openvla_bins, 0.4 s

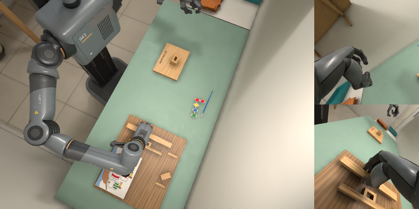R -71 138 846, -1 26 97, 41 -88 24, 18, tips 16 29 123, 25 64 125, 6 63 125, -13 40 61. L 195 -477 880, 53 43 74, -76 -15 63, 11, tips 17 -27 107, 26 -66 109, 6 -44 75, -13 -40 67. Camera 1654, 1 -26 -97

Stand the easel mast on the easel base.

128 123 111 128 128 128 8 128 128 128 128 128 128 128 128 128 128 129 125 128 128 128 128 128 128 30 128 128 128 128 128 128 128 128 128 128 128 128
